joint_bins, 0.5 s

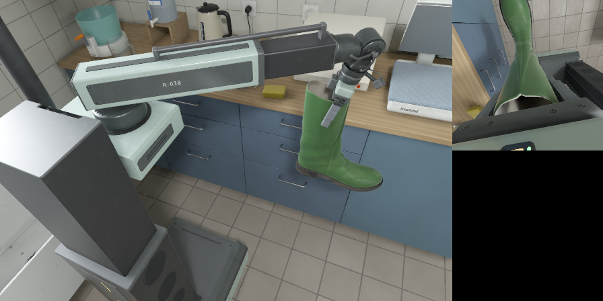R joints 58 166 7 -104 -152, 406 -516 1100, -2 26 -96, -100 -9 0, 85. Torso joints 848. Camera -414 -598 1758, 60 36 -71, 42 -90 -10

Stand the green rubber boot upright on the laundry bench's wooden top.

128 127 128 129 128 175 168
